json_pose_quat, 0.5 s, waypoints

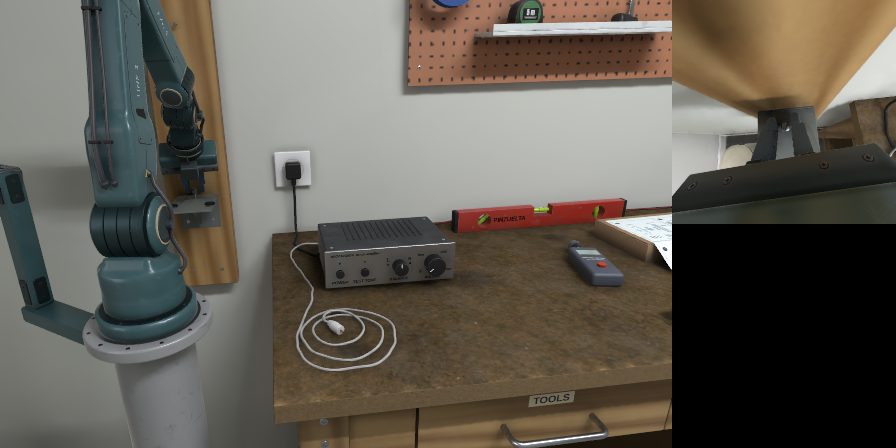R 332 220 1008, 46 42 -78, 68 -74 0, 19. Camera -396 -538 1271, 82 46 -34, 48 -88 -3
{"arm": {"position": [0.332, 0.220, 1.008], "rotation": [0.120, -0.881, -0.342, -0.305], "gripper": 0.019}}

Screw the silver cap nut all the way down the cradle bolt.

{"arm": {"rotation": [0.187, -0.790, -0.508, -0.290]}}
